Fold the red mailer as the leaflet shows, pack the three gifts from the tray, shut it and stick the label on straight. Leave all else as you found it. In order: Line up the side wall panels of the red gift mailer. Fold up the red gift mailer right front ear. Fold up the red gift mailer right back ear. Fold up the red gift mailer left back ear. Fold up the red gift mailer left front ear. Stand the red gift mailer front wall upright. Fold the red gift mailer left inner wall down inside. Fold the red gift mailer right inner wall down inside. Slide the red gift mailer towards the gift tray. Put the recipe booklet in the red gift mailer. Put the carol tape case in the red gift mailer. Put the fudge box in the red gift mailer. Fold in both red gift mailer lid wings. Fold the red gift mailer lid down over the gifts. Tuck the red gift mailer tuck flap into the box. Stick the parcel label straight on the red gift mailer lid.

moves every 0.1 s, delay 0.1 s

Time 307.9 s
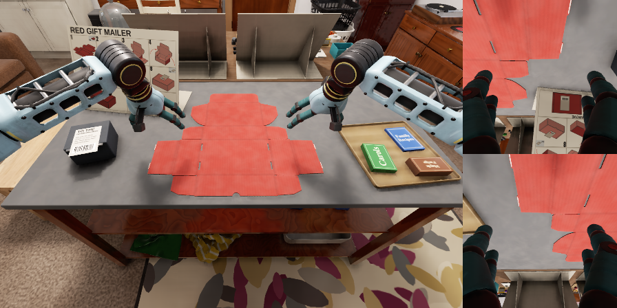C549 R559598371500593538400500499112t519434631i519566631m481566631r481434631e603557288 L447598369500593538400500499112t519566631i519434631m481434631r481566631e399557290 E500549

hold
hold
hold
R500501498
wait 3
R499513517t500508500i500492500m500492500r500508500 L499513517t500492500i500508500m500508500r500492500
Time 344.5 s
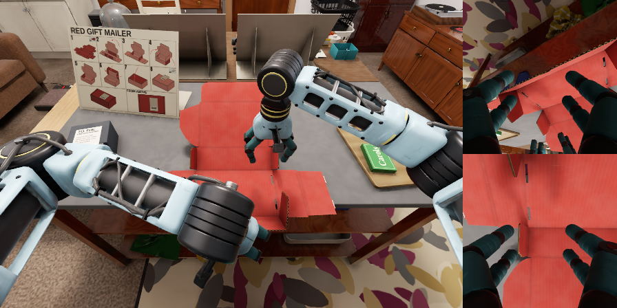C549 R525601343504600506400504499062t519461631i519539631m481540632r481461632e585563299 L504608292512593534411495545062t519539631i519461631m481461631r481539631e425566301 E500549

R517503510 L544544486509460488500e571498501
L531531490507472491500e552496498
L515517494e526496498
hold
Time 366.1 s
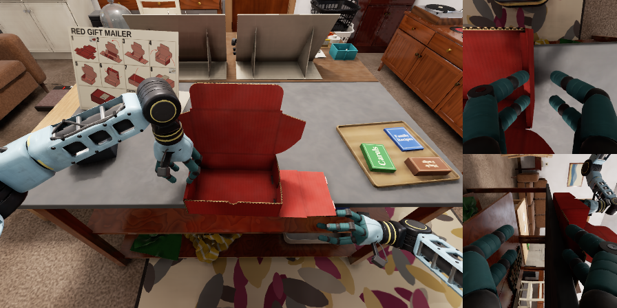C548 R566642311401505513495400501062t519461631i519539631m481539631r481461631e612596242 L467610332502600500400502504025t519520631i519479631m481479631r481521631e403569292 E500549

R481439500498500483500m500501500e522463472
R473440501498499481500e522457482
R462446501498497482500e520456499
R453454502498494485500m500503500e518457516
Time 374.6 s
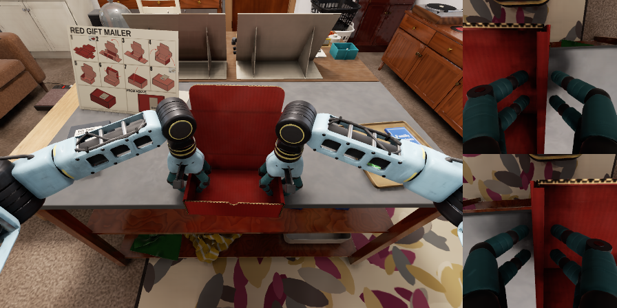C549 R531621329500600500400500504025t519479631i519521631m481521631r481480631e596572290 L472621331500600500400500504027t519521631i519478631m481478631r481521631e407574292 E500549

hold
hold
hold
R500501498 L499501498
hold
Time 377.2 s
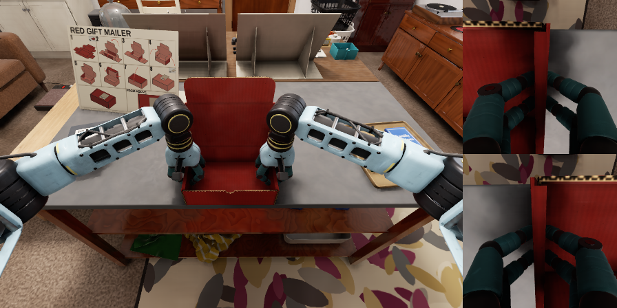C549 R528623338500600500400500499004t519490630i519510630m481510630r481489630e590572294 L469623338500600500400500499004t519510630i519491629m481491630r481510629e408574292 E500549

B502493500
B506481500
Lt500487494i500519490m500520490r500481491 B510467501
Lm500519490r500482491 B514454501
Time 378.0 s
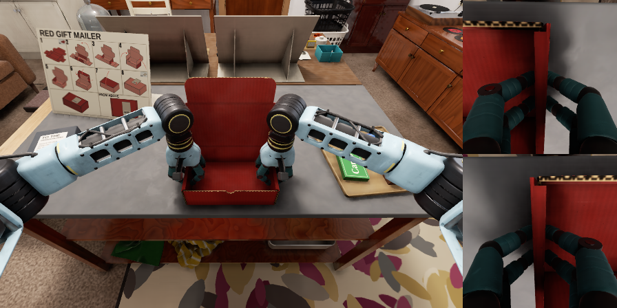C549 R528623338500600500400500499004t519490630i519510630m481510630r481489630e587573293 L469623338500600500400500499004t519510630i519490629m481490630r481510630e405574291 E500549

B515448501
B513457501
B509470501
B505484500
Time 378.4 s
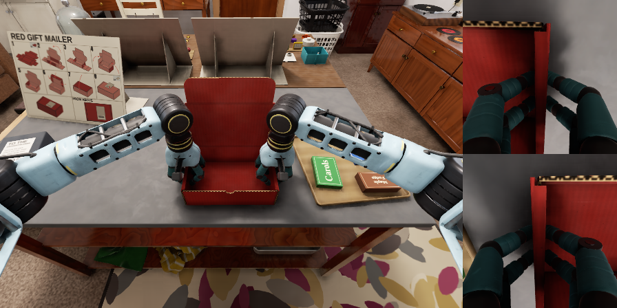C549 R528623338500600500400500499004t519490630i519510630m481510630r481489630e587572293 L469623338500600500400500499004t519510630i519490629m481490630r481510630e405574291 E500549

hold
hold
hold
Ri500486494m500486494
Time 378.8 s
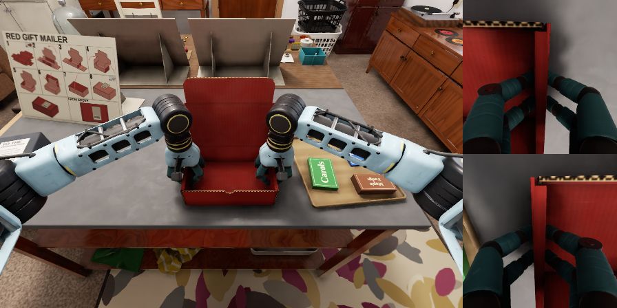C549 R528623338500600500400500499004t519490630i519510630m481510630r481489630e591572294 L469623338500600500400500499004t519510630i519490629m481490630r481510630e408574292 E500549

hold
hold
hold
Rt500509496i500487494m500487494r500514493 Lt500488495i500517492m500518491r500483492
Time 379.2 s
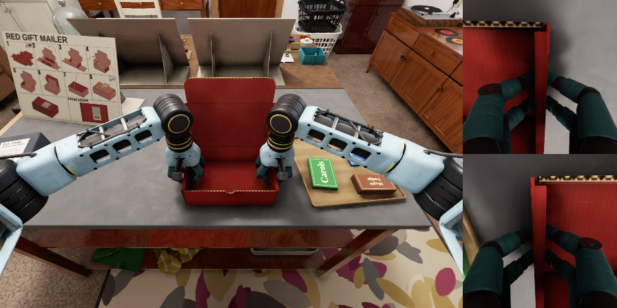C549 R528623338500600500400500499004t519490630i519510630m481510630r481489630e590572294 L469623338500600500400500499004t519510630i519490629m481490630r481510630e408574292 E500549

R500500499t500504498i500494497m500494497r500507497 L500500499t500494498i500508497m500509497r500492497
Rt500499500i500501500m500501500r500499500 Lt500501500i500499500m500499500r500501500
R500499499t500498500i500502500m500502500r500498500 L500499499t500502500i500498500m500498500r500502500
R500498499t500496500i500504500m500504500r500496500 L500499499t500504500i500496500m500496500r500504500
Rt500488500i500512500m500513500r500488500 L500498499t500512500i500487500m500487500r500512500
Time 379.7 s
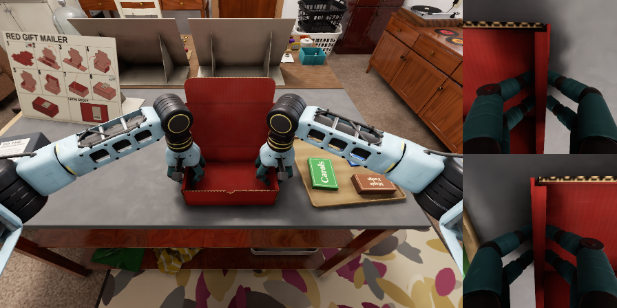C549 R528623338500600500400500499009t519487630i519512630m481512630r481487630e590572294 L469623338500600500400500499009t519513630i519488630m481488630r481513630e408574292 E500549

R500496499t500476501i500524501m500524501r500476501 L500496499t500515500i500483500m500483500r500515500
R500483499t500468501i500533501m500533501r500467501 L500482499t500511501i500487501m500487501r500512501
R500467499t500473500i500529500m500529500r500472500 L500467499
R500454499 L500454499
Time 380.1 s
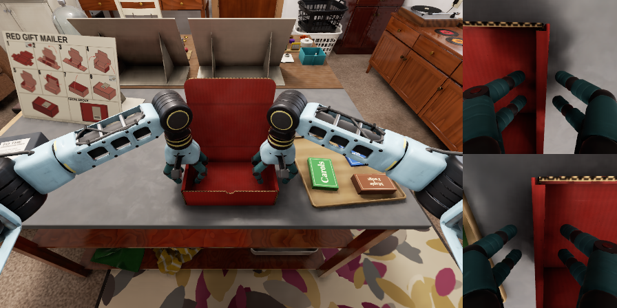C549 R528619338500600500400500499063t519459632i519538632m481538632r481461632e590572294 L469619338500600500400500499038t519527631i519473631m481473631r481526631e408573292 E500549

R504452499 L498450499501503499500t500501500
R521464499t500498500i500504500r500496500 L488454504505515494500
R541480499 L477460509510529488500
R556491499 L469464513514539483500
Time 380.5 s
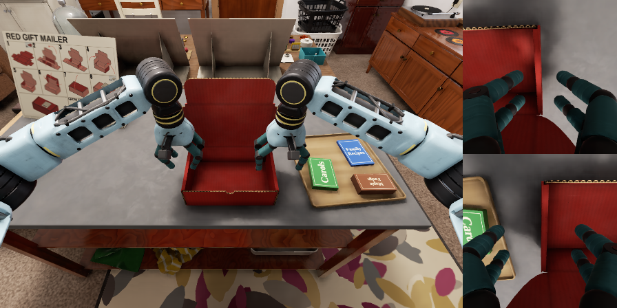C549 R532604338500600500400500499086t519449631i519551631m481551631r481449631e591566295 L467602339504600503400504509040t519528631i519472631m481472631r481528631e407567293 E500549

R561495498 L466466514516543481500
R561495494 L465466515516544481500
R558495486e536491467 L465466515516544481500
R544494470e534489465 L465466516517544481500
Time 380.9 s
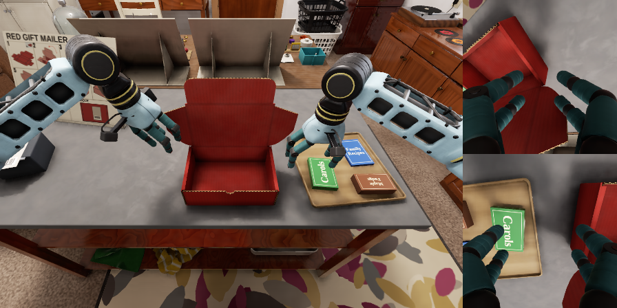C549 R553602338500600500400500499087t519449631i519552631m481551631r481448631e604564286 L456590344531594512421519558040t519528631i519472631m481472631r481528631e393565284 E500549

R528492455 L465466516517544481500
R512492444 L465467515517544481500
R502493442 L467469515516542482500
R499496458 L478479510512529487500
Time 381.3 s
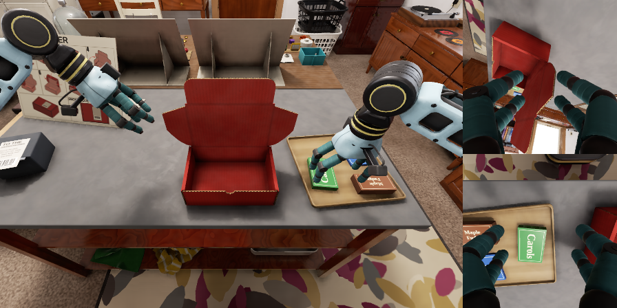C549 R562599323500600501400500499087t519449631i519552631m481551631r481448631e616561273 L445577350557582506466517593040t519528631i519472631m481472631r481528631e389564280 E500549

L490490505507515494500
R500501493
hold
hold
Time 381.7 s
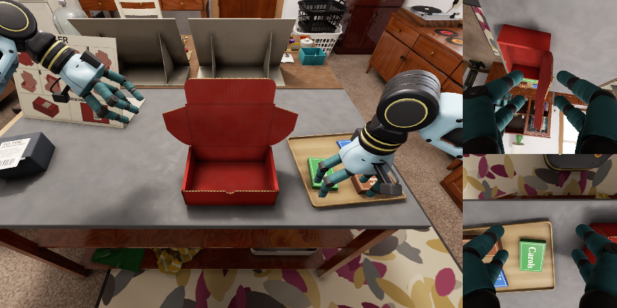C549 R562598315500600501400500499087t519449631i519552631m481551631r481448631e620560267 L441573352565576501486511598040t519528631i519472631m481472631r481528631e392563283 E500549

L500501498500500500500
hold
B499498500
B496493500
B495489501
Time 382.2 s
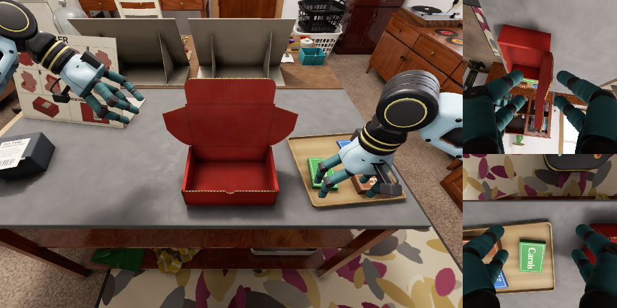C549 R562598315500600500400500499087t519449631i519552631m481551631r481448631e620560267 L441573352565576501486511598040t519528631i519472631m481472631r481528631e392563283 E500549

B496492501
hold
hold
hold
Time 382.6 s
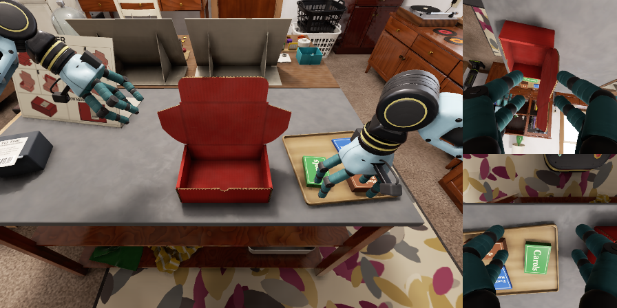C549 R561598315500600500400500499087t519449631i519552631m481551631r481448631e618560268 L440573352564577501486511598040t519528631i519472631m481472631r481528631e391563283 E500549

hold
hold
hold
hold
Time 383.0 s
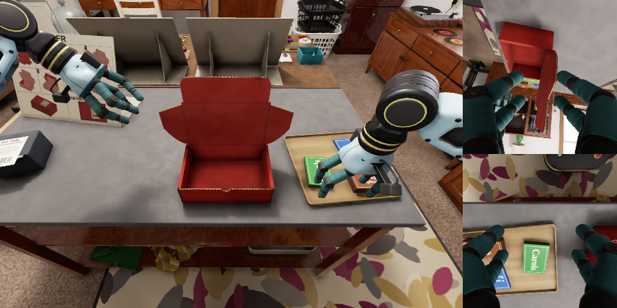C549 R562598315500600500400500499087t519449631i519552631m481551631r481448631e620560267 L441573352565576501486511598040t519528631i519472631m481472631r481528631e392563283 E500549

hold
R511506517500499500500
R523511534500498500500
R532515547500498500500
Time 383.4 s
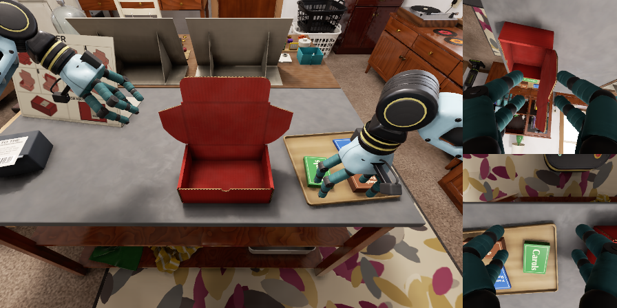C549 R563598316500600500400500499087t519449631i519552631m481551631r481448631e620560267 L441573352565576501486511598040t519528631i519472631m481472631r481528631e392563283 E500549

R534516550501498500500
R534516551501498500500
R534516551501498499500
R534515551501497499500
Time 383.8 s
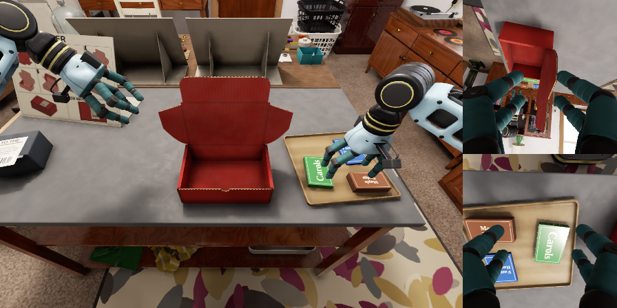C549 R573603333499600499400499496087t519449631i519552631m481551631r481448631e617562271 L441573352564576501486511598040t519528631i519472631m481472631r481528631e392563282 E500549

R534515551
R534515551502497499500
R534516551
R534516551502498499500
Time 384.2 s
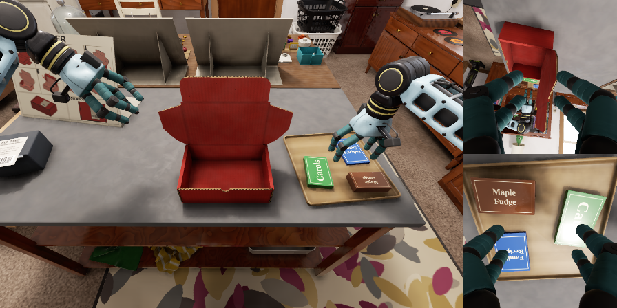C549 R585608351499600498400499493087t519449631i519552631m481551631r481448631e611564280 L441573352564577501486511598040t519528631i519472631m481472631r481528631e392563282 E500549

R532515548502498499500
R522510533
R511505516
hold
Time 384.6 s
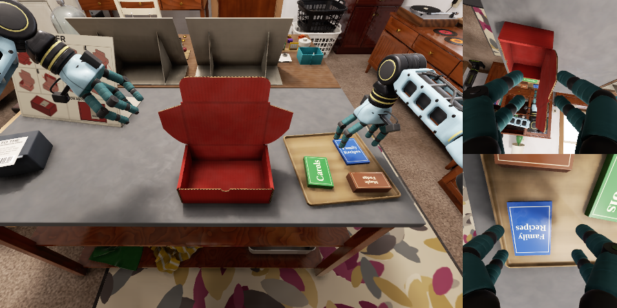C549 R596614367498600498400498490087t519449631i519552631m481551631r481448631e598563291 L441573352564577501486511598040t519528631i519472631m481472631r481528631e392563282 E500549

hold
hold
R503515500501499499500
R505528500
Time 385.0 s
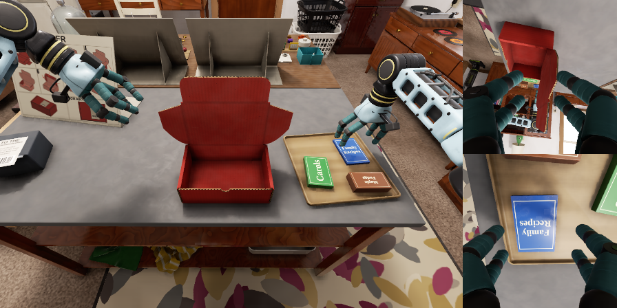C549 R597614369500600500400500490087t519449631i519552631m481551631r481448631e597563292 L441573352564576501486511598040t519528631i519472631m481472631r481528631e392563282 E500549

R504533499
R502528499
R501522499
R500519499
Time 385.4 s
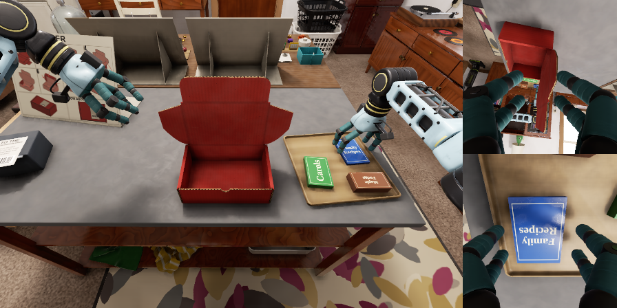C549 R598623369500600500401500489087t519449631i519552631m481551631r481448631e596566292 L441573352564576501486511598040t519528631i519472631m481472631r481528631e392563282 E500549

R500513498
hold
R500503498
hold
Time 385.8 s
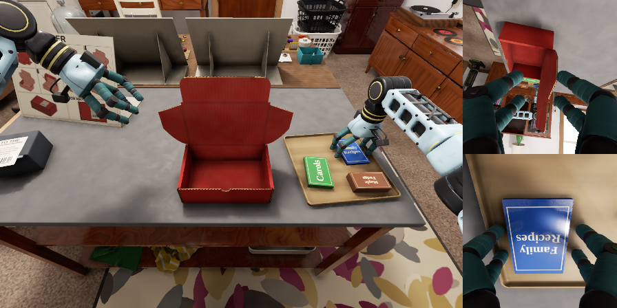C549 R598628369500600500401500490087t519449631i519552631m481551631r481448631e595568292 L441573352564576501486511598040t519528631i519472631m481472631r481528631e392563282 E500549

hold
Rt500506500i500494500m500493500r500506500
Rt500512500i500488500m500487500r500512500
Rt500512500r500512500
Rt500502500i500496500m500496500r500503500
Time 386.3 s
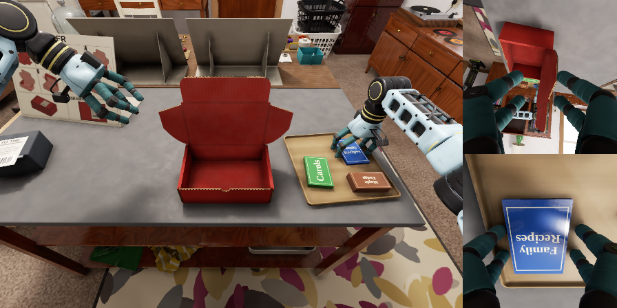C549 R598628369500600500401500490080t519453631i519549631m481547631r481452631e595568292 L441573352565576501486511598040t519528631i519472631m481472631r481528631e392563283 E500549

Rt500504500i500492500m500492500r500507500
hold
hold
hold
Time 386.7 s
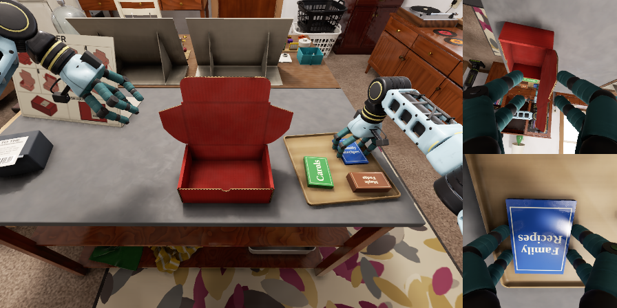C549 R598628369500600500401500490072t519457631i519545631m481544631r481456631e596568292 L441573352565576501486511598040t519528631i519472631m481472631r481528631e392563283 E500549

R500487499e502490502
R500470499
R499450498
R496442495
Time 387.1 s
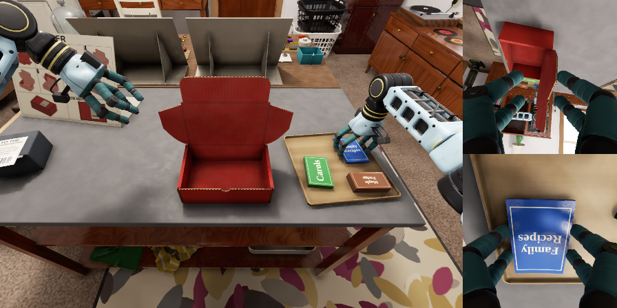C549 R598624369500600500401500489071t519457631i519544631m481543631r481456631e596566292 L441573352564576500486511598040t519528631i519472631m481472631r481528631e392563282 E500549

R483447485500501500500
R470459474499502500500
R457476464499504500500
R450489459499504501500e519503482
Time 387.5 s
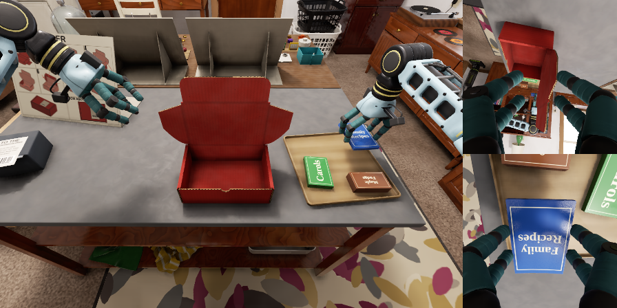C549 R593606365501600501400501491071t519457631i519544631m481543631r481456631e602561289 L441573352565576501486511598040t519528631i519472631m481472631r481528631e392563282 E500549

R447497457499504501500e515503485
R445499457499504501500
R443500460499504501500
R441500464
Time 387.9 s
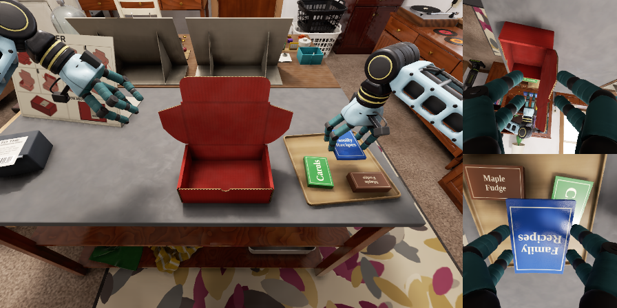C549 R576602352501600501400501495071t519457631i519544631m481543631r481456631e608562283 L441573352565576500486511598040t519528631i519472631m481472631r481528631e392563282 E500549

R437500471499502502500
R435501479498502501500
R433501487
R431502494499501501500
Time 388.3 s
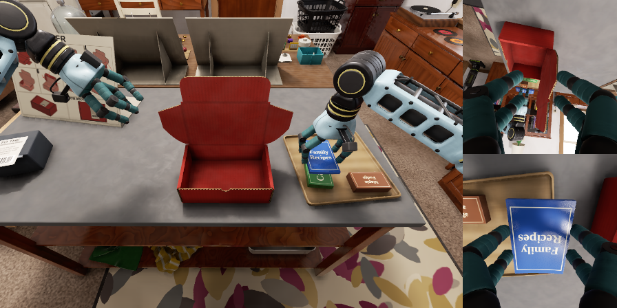C549 R555602341501600501400501499071t519457631i519544631m481543631r481456631e605564285 L441573352564576501486511598040t519528631i519472631m481472631r481528631e392563283 E500549

R431502499e456500530
R431502501
R432501502
R432501501
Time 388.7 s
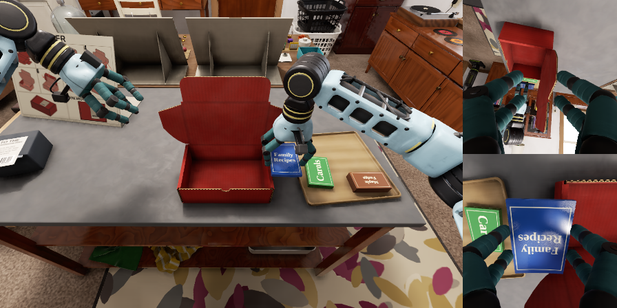C549 R531603340501600500400501500071t519457631i519544631m481543631r481456631e591565296 L441573352564576501486511598040t519528631i519472631m481472631r481528631e392563282 E500549

R432503502
R435507502
R445522503
R458539503
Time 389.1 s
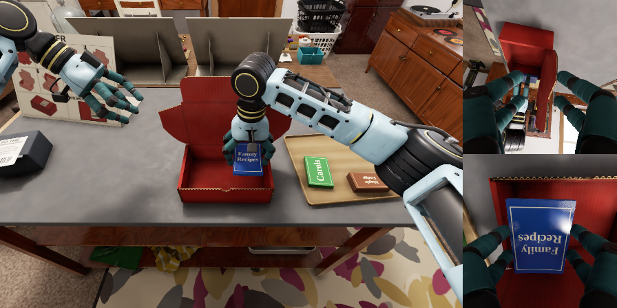C549 R507604341501600499400501500071t519457631i519544631m481543631r481456631e571565302 L441573352564576501486511598040t519528631i519472631m481472631r481528631e392563282 E500549

R476554504
R490558504e490519495
R499549503
R501535500
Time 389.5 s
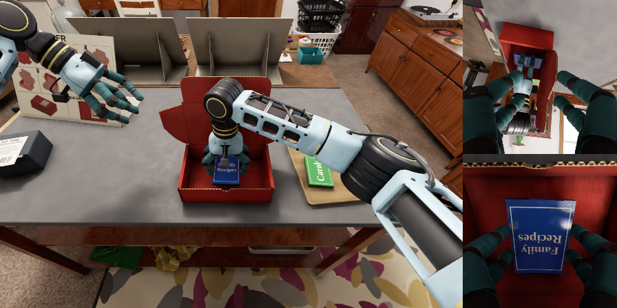C549 R496619343501600499400501500071t519457631i519544631m481543631r481456631e561571302 L441573352565576501486511598040t519528631i519472631m481472631r481528631e392563282 E500549

R502519499
R501508499
hold
hold
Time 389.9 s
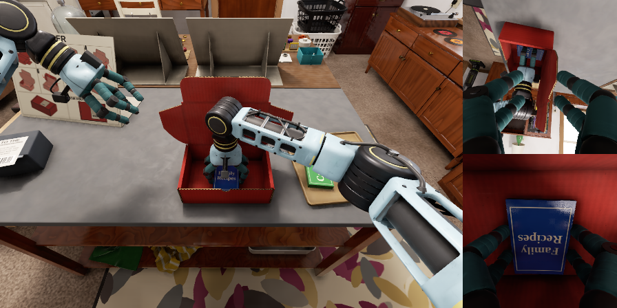C549 R496628343500600500400500500071t519457631i519544631m481543631r481456631e561574301 L441573352565576501486511598040t519528631i519472631m481472631r481528631e392563282 E500549

hold
Rt500502500i500497500m500496500r500503500
R502501500t499500500i500499500m500499500r500500501
Rt500498500i500502500m500502500r500498500
R502499500t500496500i500504500m500504500r500496500
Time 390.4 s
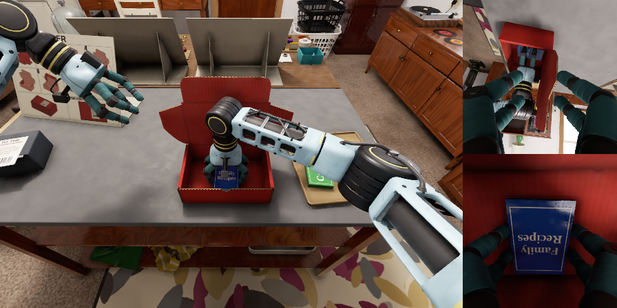C549 R496628343500600500400500500073t518456631i519545631m481544631r481455631e561574301 L441573352565576501486511598040t519528631i519472631m481472631r481528631e392563283 E500549

R502491499t500494500i500506500m500507500r500494500
R501480499t500495500
R501465498i500502500m500503500r500498500
R503456497
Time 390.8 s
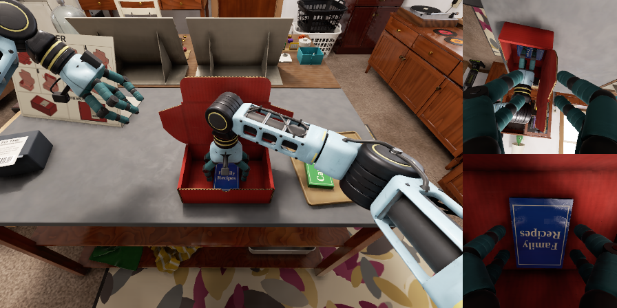C549 R496624343500600500400500500083t518450631i519550631m481550631r481450631e561573301 L441573352565576501486511598040t519528631i519472631m481472631r481528631e392563282 E500549

R510452495
R521455494
R535465494
R547477494t500501500e540488496
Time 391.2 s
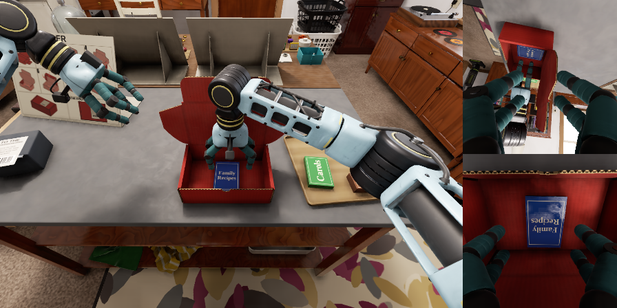C549 R500608342500600501400500500084t518450631i519550631m481550631r481450631e565567303 L441573352565576501486511598040t519528631i519472631m481472631r481528631e392563282 E500549

R553486494e546484493
R553490493e546485490
R538495494e531489492
hold
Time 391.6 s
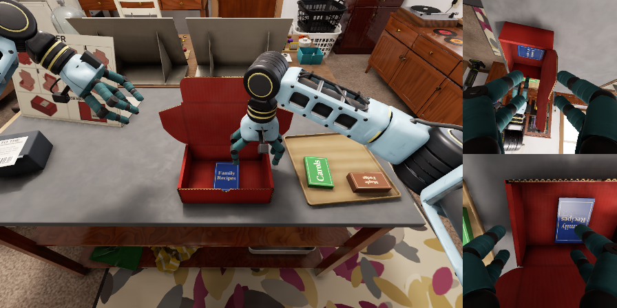C549 R517602340500600501400500500083t518451631i519550631m481550631r481450631e580563301 L441573352565576501486511598040t519528631i519472631m481472631r481528631e392563282 E500549

hold
hold
hold
hold
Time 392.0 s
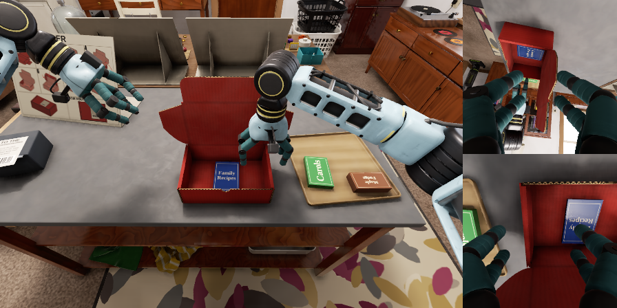C549 R520602339500600500400500500083t518451631i519550631m481550631r481450631e584562299 L441573352565576501486511598040t519528631i519472631m481472631r481528631e392563282 E500549

hold
R502500499
R502500499
hold
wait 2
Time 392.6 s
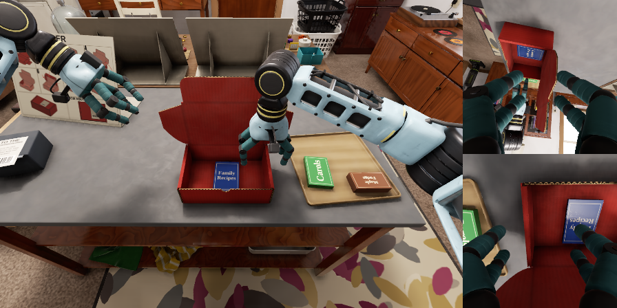C549 R520602339500600500400500500083t518451631i519550631m481550631r481450631e584562299 L441573352565576501486511598040t519528631i519472631m481472631r481528631e392563282 E500549

R522501498
R543501498
R559501497
R563501497
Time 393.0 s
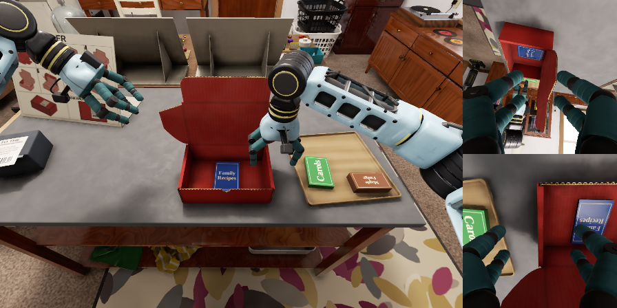C549 R529602339500600500400500500083t518451631i519550631m481550631r481450631e589562297 L441573352565576501486511598040t519528631i519472631m481472631r481528631e392563282 E500549

R562501497
R561501499
R559508503500502499500
R555516509500504499500
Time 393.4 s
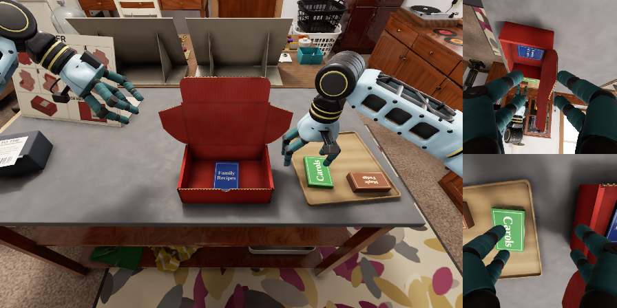C549 R550602339500600500400500500083t518451631i519550631m481550631r481450631e603562288 L441573352565576501486511598040t519528631i519472631m481472631r481528631e392563282 E500549

R544528518500508499500
R532535523500510500500
R518529519500508500500
hold
